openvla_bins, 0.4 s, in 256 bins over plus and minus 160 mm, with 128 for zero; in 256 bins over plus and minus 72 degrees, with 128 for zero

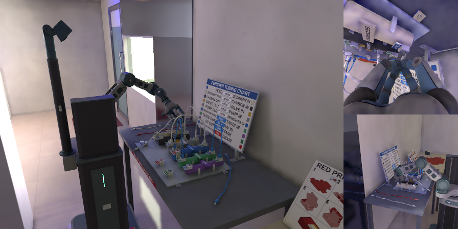R 63 48 1769, 55 78 -30, 84 -52 17, 1, tips 0 -6 158, 11 0 158, 0 13 158, -13 0 157. Base. Camera 728, -2 -95 -32

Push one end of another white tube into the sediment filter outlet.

129 125 135 128 128 127 0 128 126 129 131 128 130 128 131 130 125 128 130 128 128 128
